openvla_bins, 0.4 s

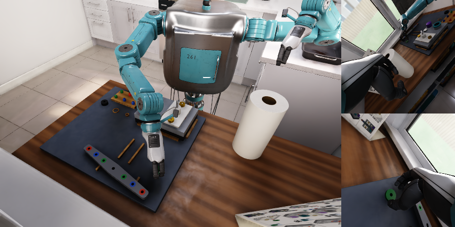R -43 180 680, -2 73 68, 11 68 -72, 44, tips 15 17 124, 24 77 125, 6 76 125. L 418 -190 758, -2 73 69, 62 -53 58, 12, tips 17 -27 106, 18 -66 108, 7 -43 74. Base. Camera 650, 2 -73 -68

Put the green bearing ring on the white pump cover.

128 139 138 128 128 128 123 128 128 128 128 128 128 128 128 128 128 128 128 128 128 128 34 128 128 128 128 128 128 128 128 128 128 128 128
